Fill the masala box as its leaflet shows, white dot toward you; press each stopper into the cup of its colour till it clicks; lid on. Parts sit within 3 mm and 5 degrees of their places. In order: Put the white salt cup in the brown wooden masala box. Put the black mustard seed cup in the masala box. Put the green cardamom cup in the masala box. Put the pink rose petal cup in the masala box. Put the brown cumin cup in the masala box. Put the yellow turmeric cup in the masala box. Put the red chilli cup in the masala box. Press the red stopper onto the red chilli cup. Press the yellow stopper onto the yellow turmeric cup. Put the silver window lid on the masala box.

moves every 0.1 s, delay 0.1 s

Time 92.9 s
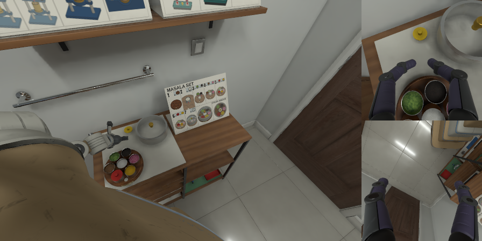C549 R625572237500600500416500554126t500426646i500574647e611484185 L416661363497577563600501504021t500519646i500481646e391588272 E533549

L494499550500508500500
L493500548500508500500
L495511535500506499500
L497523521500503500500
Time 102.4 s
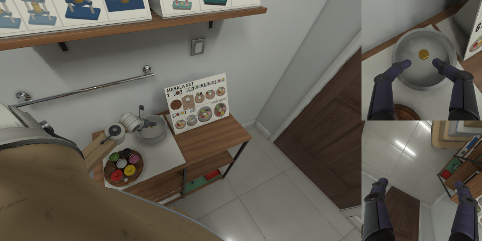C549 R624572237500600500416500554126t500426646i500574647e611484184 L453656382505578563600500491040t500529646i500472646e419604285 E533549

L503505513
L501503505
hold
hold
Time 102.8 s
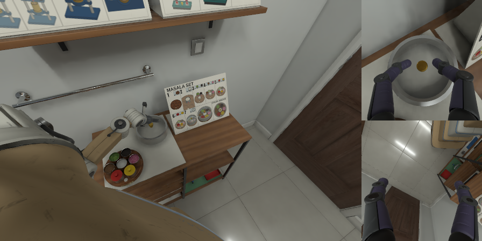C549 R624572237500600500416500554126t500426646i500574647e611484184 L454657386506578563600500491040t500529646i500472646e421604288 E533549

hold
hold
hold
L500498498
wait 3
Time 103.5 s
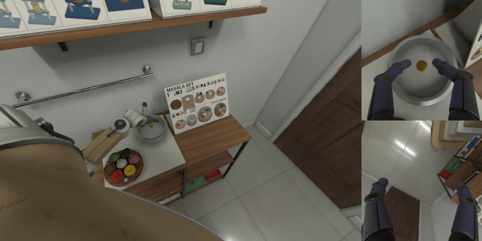C549 R624572237500600500416500554126t500426646i500574647e611484184 L454657386506578563600500491040t500529646i500472646e421604288 E533549

L499503499
L499509499
L498515498
L498519499
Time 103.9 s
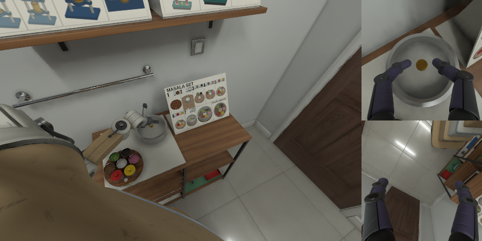C549 R624572237500600500416500554126t500426646i500574647e611484184 L454662386506578563600500491040t500529646i500472646e422604288 E533549

L499517499
L500511499
hold
hold
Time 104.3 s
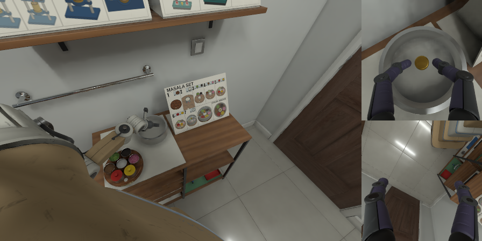C549 R624572237500600500416500554126t500426646i500574647e611484184 L454667386506578563600500491040t500529646i500472646e423605289 E533549

L499499498
Lt500496500i500505500
hold
L500499500t500496500i500505500
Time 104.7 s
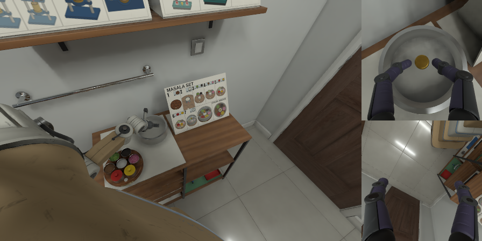C549 R624572237500600500416500554126t500426646i500574647e611484184 L454667385506578563600500491034t500526646i500475646e423605288 E533549

Lt500496500i500505500
Lt500496500i500505500
Lt500496500i500505500
Lt500496500i500505500
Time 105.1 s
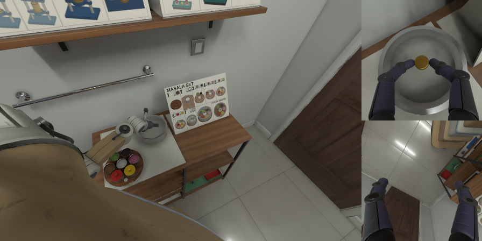C549 R624572237500600500416500554126t500426646i500574647e611484184 L454667386506578563600500491024t500521646i500480647e423605289 E533549

Lt500501500i500501500
Lt500492497i500514495
Lt500483493i500526488
Lt500477490i500534482
Li500532483
Lt500478490i500533483
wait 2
L499493499
L499485498
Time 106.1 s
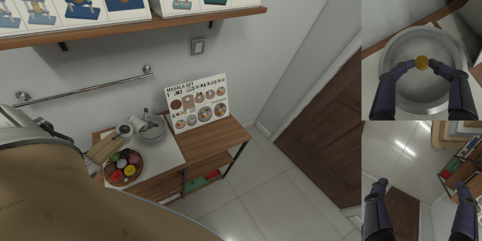C549 R624572237500600500416500554126t500426646i500574647e611484184 L454667385506578563600500491020t500519645i500482646e423605288 E533549

L498471497e491498498
L497462494500501500500
L492458484500503500500
L486461473500506500500
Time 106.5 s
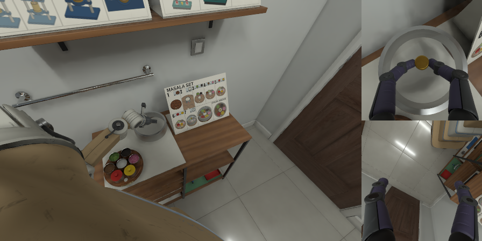C549 R624572237500600500416500554126t500426646i500574647e611484184 L452652382507578563599500489020t500519645i500482646e419604284 E533549

L479474463500507500500e487500467
L475487455500508500500e481496462
L474495452500509500500e476491459
L474498452500509500500
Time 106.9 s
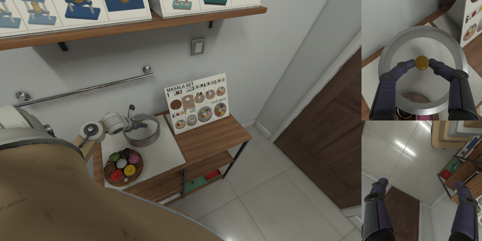C549 R624572237500600500416500554126t500426646i500574647e611484185 L443645364514577562597501477020t500519645i500482646e411603267 E533549

L475499452499509499500
L475500452499509499500
L475500452500509500500
L475500454500509500500
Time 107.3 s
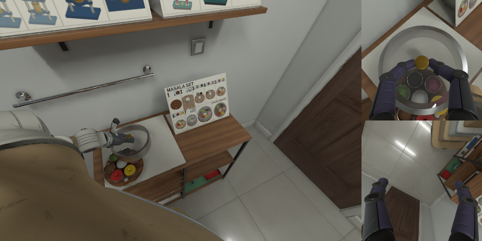C549 R624572237500600500416500554126t500426646i500574647e611484185 L433646343523577559593500464020t500519645i500482646e402593247 E533549

L477501457500509500500
L480503463500507500500
L486505474500505500500
L492506486
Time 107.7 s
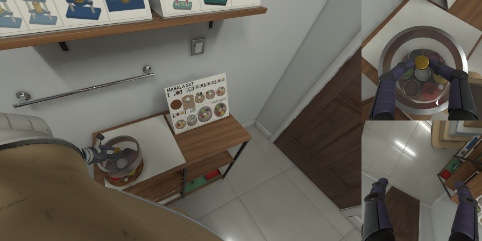C549 R625572237500600500416500554126t500426646i500574647e611484186 L425647327529577556589500454020t500519645i500482646e400584234 E533549

L496504494
hold
L500499499
hold
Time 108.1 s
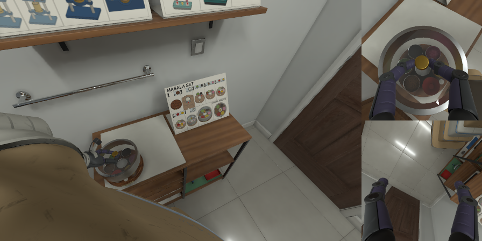C549 R625572237500600500416500554126t500426646i500574647e611484185 L424649326529578556589500454020t500519645i500482646e401584233 E533549

L500499499
L500504500
L500511500
L500519500
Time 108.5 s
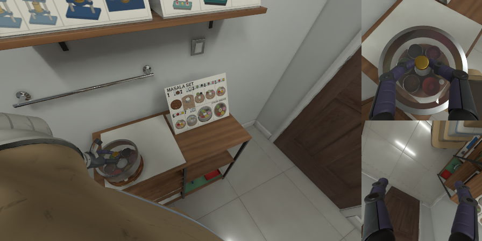C549 R625572237500600500416500554126t500426646i500574647e611484185 L424651326529578556589500453020t500519645i500482646e402585233 E533549

L500523500
L500521499
L499517499
L499512499
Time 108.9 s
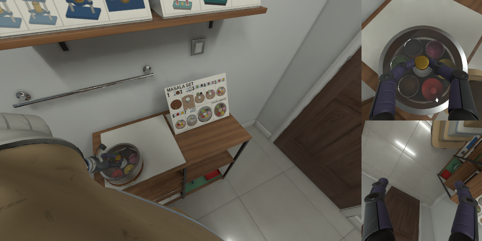C549 R624572237500600500416500554126t500426646i500574647e611484185 L424661326529577556588500453020t500519645i500482646e405589235 E533549

L499508499
L500503499
hold
hold
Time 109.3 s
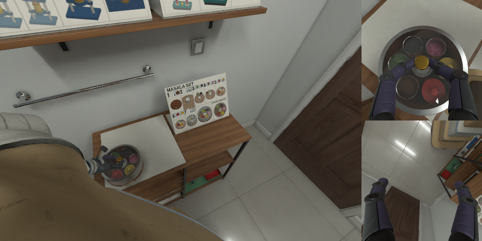C549 R624572237500600500416500554126t500426646i500574647e611484185 L424663326529577556589500454021t500519645i500482646e406590235 E533549

Lt500483494i500526489
Lt500494498i500509497
Lt500501500i500499500
L500502499t500503500i500497500
Lt500505500i500496500
Lt500507500i500494500
Lt500505501i500494500
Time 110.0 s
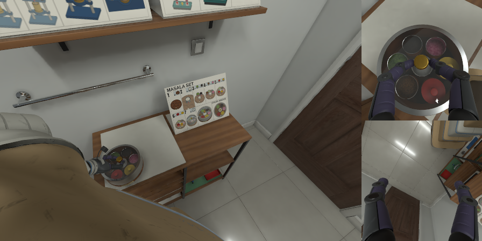C549 R624572237500600500416500554126t500426646i500574647e611484185 L424664326529578556589500454029t500523645i500477646e406590235 E533549

Li500496500
L499498500
L499494500
L499488499
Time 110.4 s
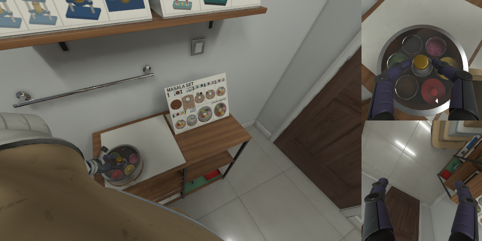C549 R624572237500600500416500554126t500426646i500574647e611484185 L424663326529578556589500454038t500527646i500473646e406590235 E533549

L499478499
L497469500t500506500i500494500
L486467503t500511500i500489500
L473471505
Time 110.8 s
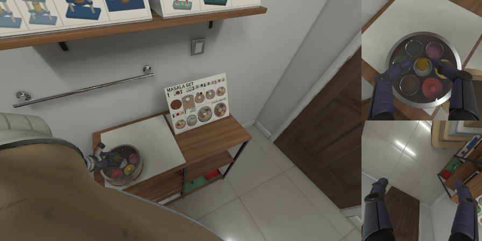C549 R624572237500600500416500554126t500426646i500574647e611484185 L423653326529578556589501454044t500530646i500470647e400584234 E533549

L467480507500501499500e482488509
L467488507e489495510
L475494505e493499508
L485496503e497501505
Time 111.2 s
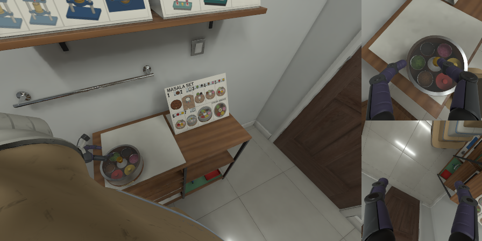C549 R625572237500600500416500554126t500426646i500574647e611484185 L410646329530577556588500453059t500538646i500462646e395581238 E533549

L493497501
hold
hold
hold
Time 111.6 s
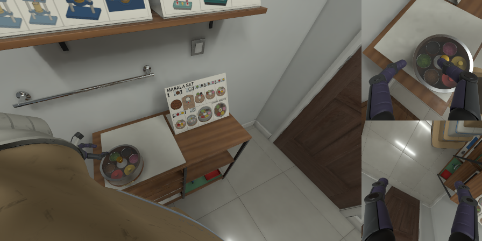C549 R625572237500600500416500554126t500426646i500574647e611484185 L407645330530577556588500453059t500538646i500462646e394581238 E533549

hold
hold
hold
hold
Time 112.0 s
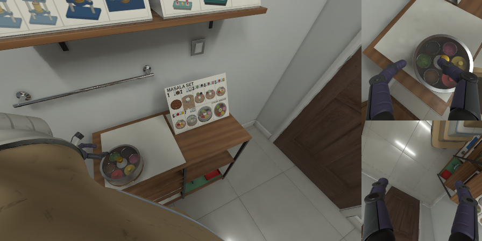C549 R625572237500600500416500554126t500426646i500574647e611484185 L407645330530577556588500453059t500538646i500462646e394581238 E533549

hold
hold
hold
hold
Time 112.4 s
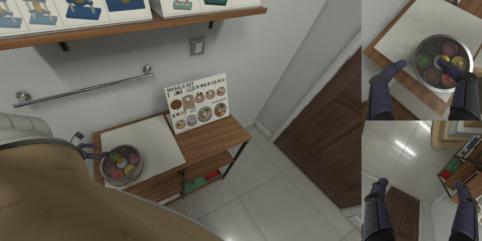C549 R625572237500600500416500554126t500426646i500574647e611484185 L407645330530577556588500453059t500538646i500462646e394581238 E533549

done
